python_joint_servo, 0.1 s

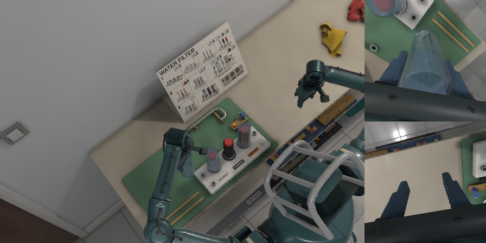R joints 103 78 -82 116 102 -107 40, 361 -360 1063, 0 0 -100, 0 100 0, 54. L joints 115 40 -94 94 110 -101 81, 461 187 1114, 0 1 -100, -44 90 1, 57. Torso joints 380. Base. Camera -39 374 2393, 44 -20 -88, -62 -78 -13
right.servo_j([1.795, 1.365, -1.423, 2.032, 1.778, -1.875, 0.700])
right.gripper.move(0.054)
left.servo_j([2.004, 0.703, -1.635, 1.637, 1.916, -1.770, 1.411])
left.gripper.move(0.057)
torso.move(0.380)
base.move(0.000, 0.000, 0.000)

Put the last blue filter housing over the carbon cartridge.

right.servo_j([1.792, 1.368, -1.425, 2.033, 1.776, -1.871, 0.698])
left.servo_j([2.053, 0.556, -1.636, 1.566, 1.980, -1.763, 1.654])
left.gripper.move(0.048)
torso.move(0.381)
